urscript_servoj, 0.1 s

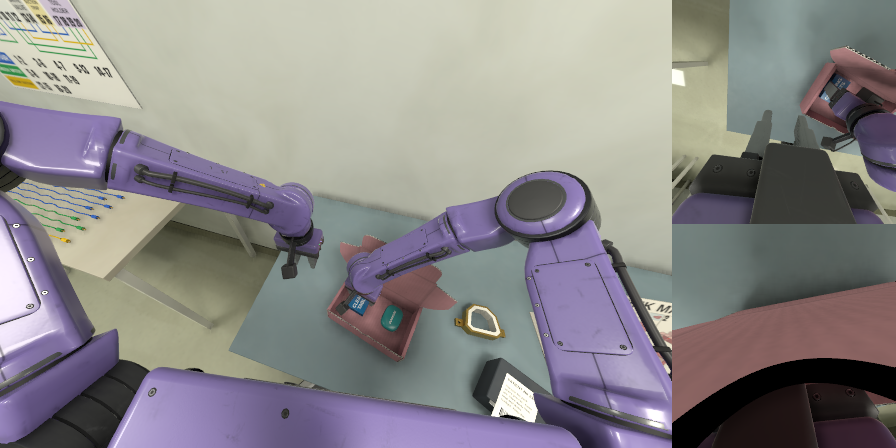R joints 108 4 40 109 -81 -49 139, 392 -42 56, 12 -5 -99, -42 -91 0, 62. L joints 141 28 40 127 -47 -59 78, 392 120 247, 5 -1 -100, -13 -99 0, 34. Torso joints 821. Base. Camera 125 9 750, 61 7 -79, 12 -99 0
servoj([1.8773, 0.0619, 0.6946, 1.8939, -1.4200, -0.8637, 2.4310]) # right
rq_move(88) # right
servoj([2.4664, 0.4845, 0.6908, 2.2131, -0.8208, -1.0323, 1.3684]) # left
rq_move(163) # left
set_torso([0.821])
set_base([0.000, 0.000, 0.0000])

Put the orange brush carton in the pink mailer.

servoj([2.0121, 0.1218, 0.7650, 1.9940, -1.2804, -0.9370, 2.3898]) # right
servoj([2.4653, 0.4838, 0.6904, 2.2128, -0.8223, -1.0311, 1.3688]) # left
set_base([0.000, 0.000, -0.0001])
